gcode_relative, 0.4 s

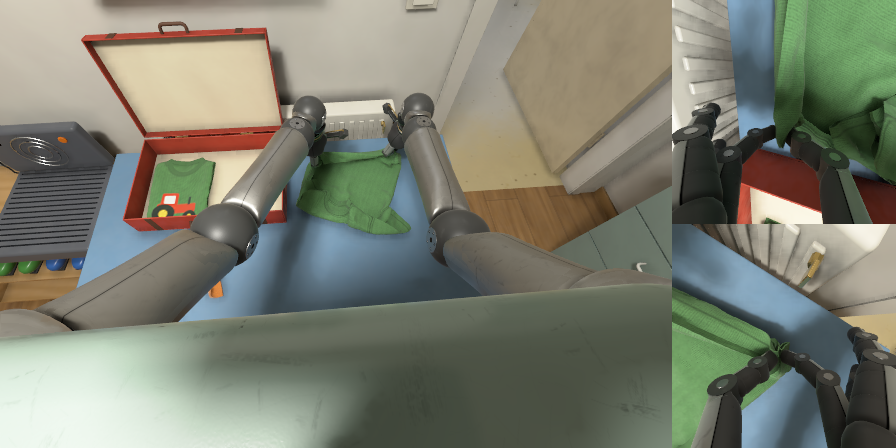R 722 -242 53, 31 0 -95, 53 -83 17, 0, tips 0 -15 144, 23 78 145, 0 3 146, -23 87 142. L 704 11 67, 27 0 -96, -96 1 -27, 2, tips 0 6 145, 23 -78 145, 0 -13 147, -23 -77 145. Base. Head -5 64. Camera 118 -6 794, 43 -4 -90, -8 -100 0

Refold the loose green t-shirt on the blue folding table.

T1 G91 G1 X-17.7 Y-1.2 Z-13.6 A-0.9 B3.6 C3.9 S0.0
T2 G91 G1 X-37.9 Y0.6 Z-21.1 A-0.1 B6.2 C0.2 S0.0
